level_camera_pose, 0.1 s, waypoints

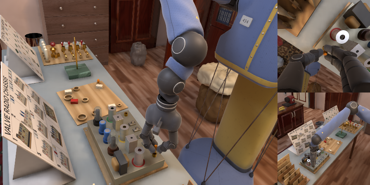R 106 550 507, -2 100 3, -90 -3 44, 0, tips 0 -12 176, 15 9 177, -15 13 179. Base. Camera 651, 4 55 83, 100 -8 0
R527637377498600503410497544000t500500500i500500500m500500500 B500500500

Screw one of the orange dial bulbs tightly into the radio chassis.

R527638376497600504410496544000t500504499m500495499
